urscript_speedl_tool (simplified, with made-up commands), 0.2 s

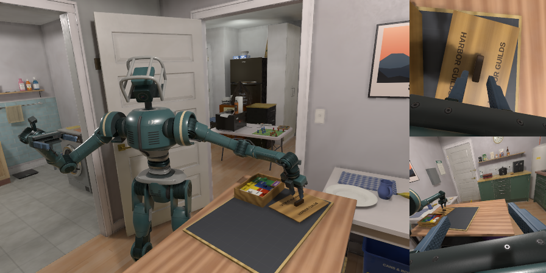R -600 257 961, 91 7 -42, -42 -3 -91, 110. L 418 601 1074, 30 93 22, 59 0 -81, 36. Base. Camera 685, -1 26 97, 100 5 0

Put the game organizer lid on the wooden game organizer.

right: speedl(in_tool([0.000, 0.000, 0.000, 0.00, 0.00, 0.00]), a=5)
right: rq_move(0)
left: speedl(in_tool([0.003, -0.001, 0.135, -0.01, 0.01, -0.01]), a=5)
left: rq_move(172)
set_base([0.000, 0.000, 0.00])
